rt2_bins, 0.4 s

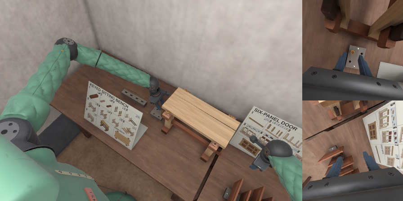R 763 -388 283, 14 0 -99, 99 1 14, 63. L 755 219 94, 6 -34 -94, -98 -19 0, 35. Base. Camera 234 -222 1193, 38 40 -83, 71 -70 -1

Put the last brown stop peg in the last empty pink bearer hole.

0 128 128 128 128 128 128 110 129 124 106 128 128 128 173 128 128 128
